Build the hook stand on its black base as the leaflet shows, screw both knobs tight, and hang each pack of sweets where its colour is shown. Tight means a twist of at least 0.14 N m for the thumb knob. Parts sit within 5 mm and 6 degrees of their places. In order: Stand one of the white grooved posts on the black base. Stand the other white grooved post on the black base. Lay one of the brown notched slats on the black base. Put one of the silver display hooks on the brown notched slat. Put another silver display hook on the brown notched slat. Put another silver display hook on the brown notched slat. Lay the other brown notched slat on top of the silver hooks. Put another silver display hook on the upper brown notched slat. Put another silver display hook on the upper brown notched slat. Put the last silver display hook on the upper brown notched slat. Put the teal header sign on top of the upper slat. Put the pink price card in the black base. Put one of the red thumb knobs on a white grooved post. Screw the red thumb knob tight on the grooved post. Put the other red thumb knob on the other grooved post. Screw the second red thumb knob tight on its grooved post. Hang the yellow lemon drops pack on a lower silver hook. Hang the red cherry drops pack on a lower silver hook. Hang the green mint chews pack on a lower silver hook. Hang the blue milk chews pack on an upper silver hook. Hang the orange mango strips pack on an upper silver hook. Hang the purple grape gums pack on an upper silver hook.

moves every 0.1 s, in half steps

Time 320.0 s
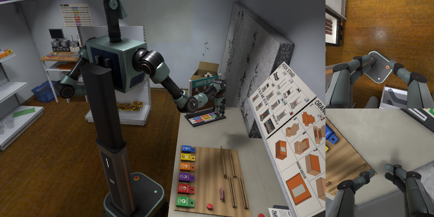C533 R595719555510599487566503575021t500480645i512519647m488519647e531663508 L378728587468593482510522597039t500529646i512472646m488472647e343649544

R486548397486524502500
R486546397486524502500
R485544395486524502500
R483542394486524502500
R482540392486524499500
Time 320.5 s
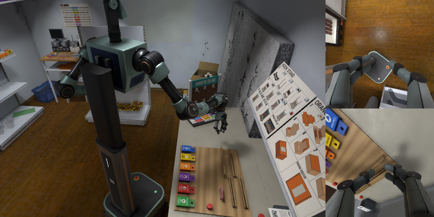C533 R591731527504596473580513558021t500480645i512519647m488519647e529662492 L378728587468593482510522597039t500529646i512472646m488472647e343649544

R479536392486524499500
R479530395486522496500
R478528390486524496500
R480526389486524496500
R480522389485524494500
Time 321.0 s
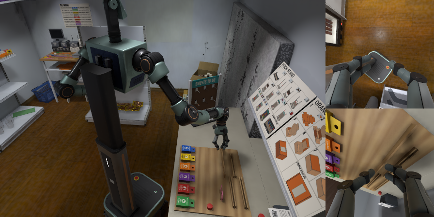C533 R586740498499592461591517537021t500480645i512519647m488519647e527658476 L378728587468593482510522597039t500529646i512472646m488472647e343649544

R478518390486524493500
R478514390488524492500
R478512390488526489500
R478510387488528486500
R480508389491528484500
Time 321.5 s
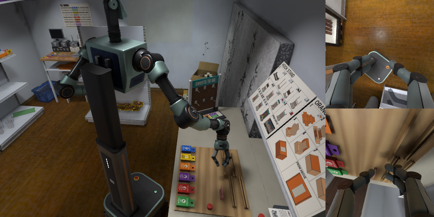C533 R580744468496587451599511513021t500480645i512519647m488519647e525650462 L378728587468593482510522597039t500529646i512472646m488472647e343649544

R479504395494528481500
R480502405496528480500
R484500422499526480500
R489500447501522483500
R494498471501514492500
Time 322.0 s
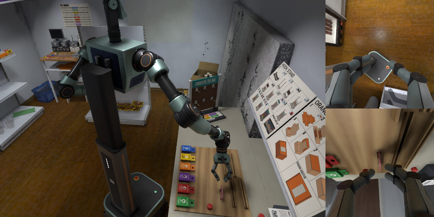C533 R576746445499586450599494489021t500480645i512519647m488519647e524639452 L378728587468593483510522597039t500529646i512472646m488472647e343649544

R497498490499506496500
R497498500
hold
R498498501
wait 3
R498498504
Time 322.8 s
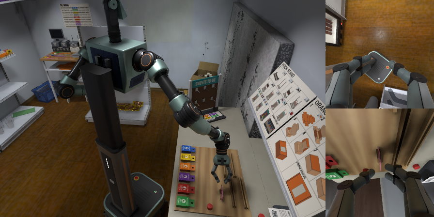C533 R576746443499586449599492486021t500480645i512519647m488519647e524639451 L378728587468593483510522597039t500529646i512472646m488472647e343649544

R500498506
R500498506
hold
hold
R499510496
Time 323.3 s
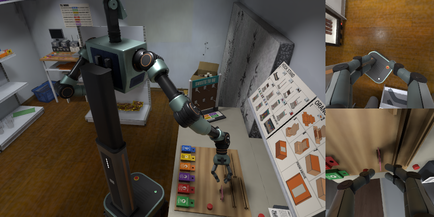C533 R576746444499586449599492486021t500480645i512519647m488519647e524639452 L378728587468593483510522597039t500529646i512472646m488472647e343649544

R499524490
R500534484503500500500
R500538482
R500536479
R500534482
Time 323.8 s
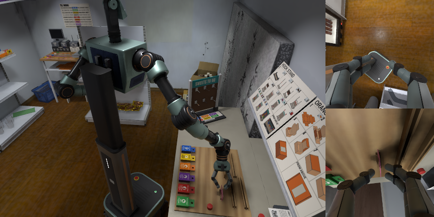C533 R576755439499587450599493486021t500480645i512519647m488519647e522647457 L378728587468593483510522597039t500529646i512472646m488472647e343649544

R500528484
R498522488
R498510494
hold
hold
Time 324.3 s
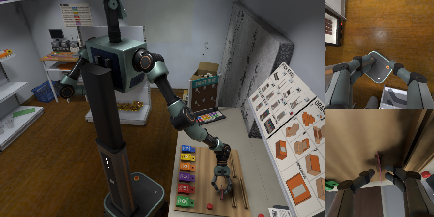C533 R576760436499587450599493486021t500480645i512519647m488519647e521652461 L378728587468593483510522597039t500529646i512472646m488472647e343649544

hold
Rt500505500i500495500m500495500
hold
Rt500505500i500495500m500495500
Rt500505500i500495500m500494500
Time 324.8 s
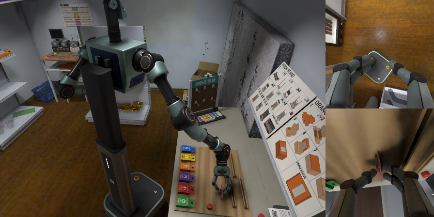C533 R576760436499587450599493486012t500485645i512514647m488514647e521652461 L378728587468593483510522597039t500529646i512472646m488472647e343649544

Rt500505500i500495500m500495500
Rt500505500i500495500m500494500
Rt500505500i500494500m500494500
Rt500505500i500494500m500494500
Rt500501500i500499500m500499500
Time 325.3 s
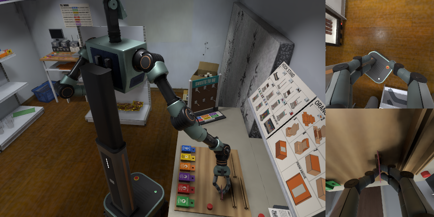C533 R576760436499587450599493486000t500491646i512507647m488508648e521652461 L378728587468593483510522597039t500529646i512472646m488472647e343649544

Rt500506497i500496498m500495497
R500492500t500512493i500492495m500490494
R500480500t500516491i500488494m500487493
R500462500
R500448500t500515492m500487494
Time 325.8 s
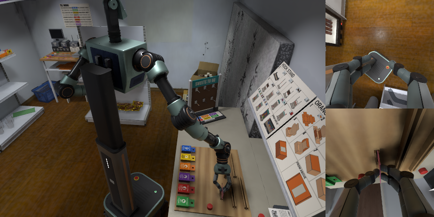C533 R576754436499587450599493486000t500493645i512506646m488507646e521648457 L378728587468593483510522597039t500529646i512472646m488472647e343649544

R498448501
R497460503500502500500
R497474503
hold
hold
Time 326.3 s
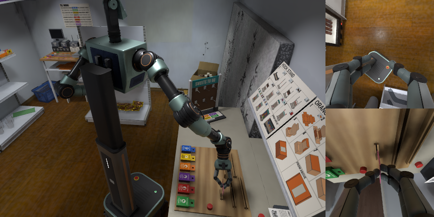C533 R576747436499587450599492485000t500493645i512506646m488507646e524638451 L378728587468593483510522597039t500529646i512472646m488472647e343649544

hold
R504494517501492504500
R511492535501482507500
R518488561502472512500
R522488581504464515500
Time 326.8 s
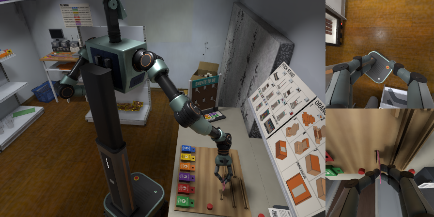C533 R579746445501588452600499500000t500493645i512506646m488507646e525639452 L378728587468593483510522597039t500529646i512472646m488472647e343649544

R524488600506456516500
R525488613509454514500
R523488614510454512500
R522490615513454510500
R520490617514456507500
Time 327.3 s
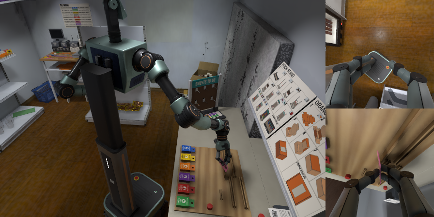C533 R586744475509592462591508541000t500493645i512506646m488507646e526645458 L378728587468593483510522597039t500529646i512472646m488472647e343649544

R518490611514458504500
R517488616514458501500
R514488616514458501500
R515486613514460498500
R516484615513460497500
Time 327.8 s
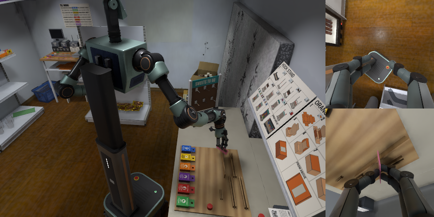C533 R591741505520596480568501573000t500493645i512506646m488507646e525654467 L378728587468593483510522597039t500529646i512472646m488472647e343649544

R513482615515462496500
R513480615513462494500
R512478613514462491500
R512476616514462491500
R509474610512462490500
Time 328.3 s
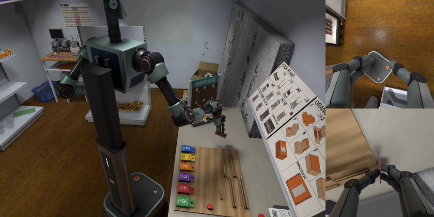C533 R595735537529596500539488592000t500493645i512506646m488507646e523662480 L378728587468593483510522597039t500529646i512472646m488472647e343649544

R509472613511462488500
R506470610511464488500
R506466613511464485500
R504464607510466484500
R502462608510466484500
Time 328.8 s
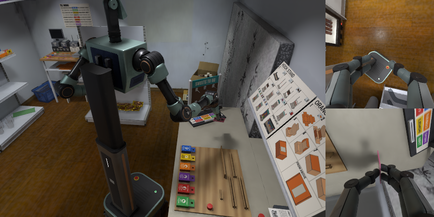C533 R597727567538590520504477597000t500493645i512506646m488507646e521668495 L378728587468593482510522597039t500529646i512472646m488472647e343649544

R500464597508470485500
R499468582507476486500
R499474561504482489500
R497482539504488492500
R497490518502494496500
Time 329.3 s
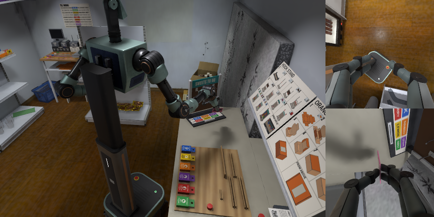C533 R597721584542585531485473595000t500493645i512506646m488507646e519670507 L378728587468593482510522597039t500529646i512472646m488472647e343649544

hold
hold
hold
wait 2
R497498497
hold
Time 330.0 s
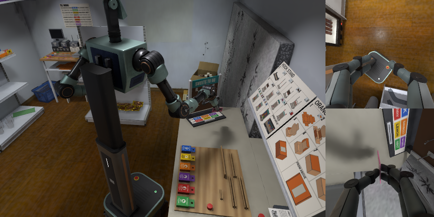C533 R597720584542585531485474595000t500493645i512506646m488507646e519670508 L378728587468593482510522597039t500529646i512472646m488472647e343649544

hold
R499498498
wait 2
R499502498 L499504498
R499514498e502514499 L499514498e500516500
R499530498e502532499 L499530498e498532501
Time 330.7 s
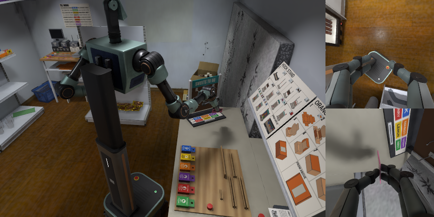C533 R597723584542585531485473595000t500493645i512506646m488507646e519671507 L378730587468593482510522597039t500529646i512472646m488472647e343650543

R499542498e501542502 L500542500e500544500
R500552500e500544503 L500554500e504546499
R498548501e500542503 L499548498e503544500
R497542500e500542500 L497542500e500542500
R499538498e500542500 L497542500e500542500
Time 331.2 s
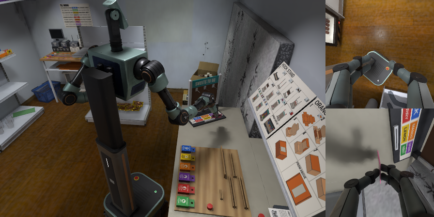C533 R597736584542585531485474595000t500493645i512506646m488507646e519683508 L378743587468593482510522597039t500529646i512472646m488472647e344662543

R499536498e502540499 L499538498e500540500
R499538498e501542502 L499540498e500542500
R497538500e500542500 L499540498e500542500
R499530498e502540499 L500532500e496540501
R500516500e503530497 L500518500e496528501
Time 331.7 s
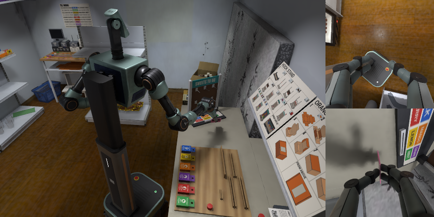C533 R597745584542585531485474595000t500493645i512506646m488507646e519693507 L378753587468593482510522597039t500529646i512472646m488472647e344673543

hold
hold
hold
hold
R498506513497496500500
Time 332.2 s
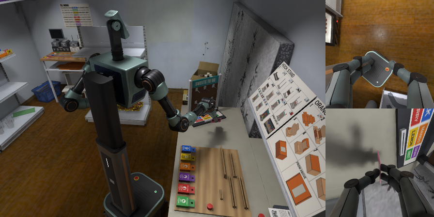C533 R597745584542585531484474595000t500493645i512506646m488507646e519695507 L378753587468593482510522597039t500529646i512472646m488472647e343674544

R495512528493492498500
R492518549490488498500
R487522566487484498500
R479520578486478496500
R474516577485478494500
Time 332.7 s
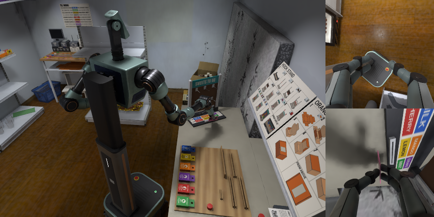C533 R594751600540588528470484594000t500493645i512506646m488507646e517694523 L378753587468593482510522597039t500529646i512472646m488472647e343674544

R475510566489480496500
R478504545493486498500
R485500523496492498500 L497498497
R492498509
hold
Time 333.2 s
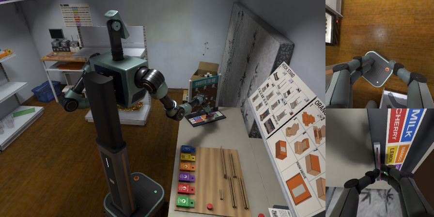C533 R591752609539588526461490592000t500493645i512506646m488507646e515692534 L378753587468593482510522597039t500529646i512472646m488472647e343674544

hold
hold
R502504499500498497500
R503510500
R504514502502500496500
R503512503502500496500
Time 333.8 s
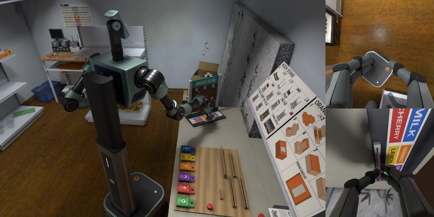C533 R592755609541587527460490591000t500493645i512506646m488507646e516692534 L378753587468593482510522597039t500529646i512472646m488472647e343674544

hold
hold
R499498498502500499500
hold
hold
hold
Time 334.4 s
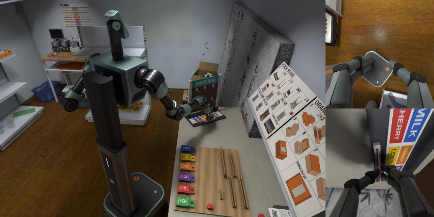C533 R592755609542587528460490591000t500493645i512506646m488507646e515692534 L378753587468593482510522597039t500529646i512472646m488472647e343674544

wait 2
R499498496
hold
R497502497
R497506497
R499508498
